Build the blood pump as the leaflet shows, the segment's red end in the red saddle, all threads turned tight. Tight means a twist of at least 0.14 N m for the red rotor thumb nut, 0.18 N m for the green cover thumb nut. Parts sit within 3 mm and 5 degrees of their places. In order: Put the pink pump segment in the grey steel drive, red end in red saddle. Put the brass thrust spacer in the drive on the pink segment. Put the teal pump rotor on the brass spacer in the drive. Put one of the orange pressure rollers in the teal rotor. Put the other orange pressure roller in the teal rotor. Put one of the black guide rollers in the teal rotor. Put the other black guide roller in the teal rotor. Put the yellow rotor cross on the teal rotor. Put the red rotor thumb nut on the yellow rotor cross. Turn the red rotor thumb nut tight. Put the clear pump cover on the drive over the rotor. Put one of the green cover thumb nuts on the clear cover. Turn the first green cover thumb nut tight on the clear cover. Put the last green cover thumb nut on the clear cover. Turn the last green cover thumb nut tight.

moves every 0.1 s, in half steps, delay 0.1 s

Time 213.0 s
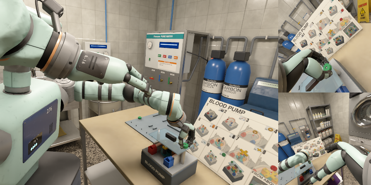C517 R494521328522556580596504471081t513490603i518589604m503590605e437532239 L548591385500600500418500443018t513477604i520447605m505447606e494557438

L496496503500560500500
L496496503498572500500t500482494i499509497m500511495
L496498503498576500500t498483495m500509496
L496496501500576500500t497481493i499510496m500510495
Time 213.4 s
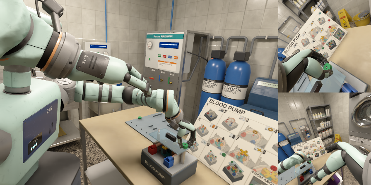C517 R494521328522556580596504471081t513490603i518589604m503590605e437532239 L548591385499600500401499484017t516477604i520446605m505448605e491566448

L496496501500576500500t496478492i499512496m500511495
L498496498500576500500t497476491i498514495m500511495
L496496497500570498500i498515495
L496496497498544498500t496476491m500509496
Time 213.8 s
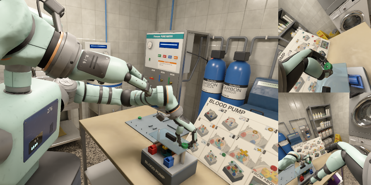C517 R494521329522556580596504471081t513490603i518589604m503590605e437532239 L549591386500600500408500540016t516476604i519445605m505450604e488571454

L496496497498516500500t496477491
hold
hold
Lt495476491
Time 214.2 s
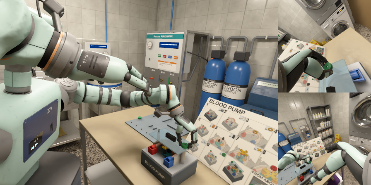C517 R494521329522556580596503471081t513490603i518589604m503590605e437532239 L549591386500600499414501551016t516476604i519445605m504450604e487571454

hold
L493496495502504500500t494476490m500508496
L493496495502520500500
L493496495500536502500
L494496497500542502500t494477490
L493496495500540500500
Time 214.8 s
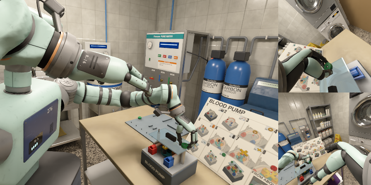C517 R494521329522556580596504471081t513490603i518589604m503590605e437532239 L549591386500600500424500565016t515475604i519444605m504450605e487572454

L493496495500526500500
Lt493477490
hold
hold
